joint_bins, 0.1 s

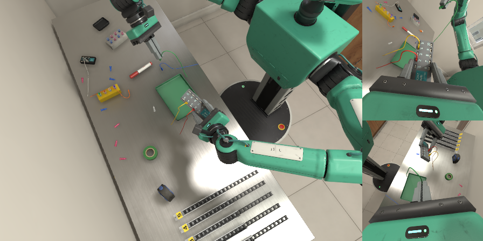R joints 111 50 -83 89 -44 86 114, 572 -191 327, -8 65 -76, 92 34 20, 2. L joints 126 37 -128 101 11 48 -59, 549 28 226, -18 -90 -39, -85 -6 53, 49. Torso joints 537. Base. Camera 782 292 988, -18 -33 -93, -82 57 -4

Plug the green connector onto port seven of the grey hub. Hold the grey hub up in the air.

130 123 125 127 133 126 147 0 127 124 133 123 117 137 129 92 128 128 128 128
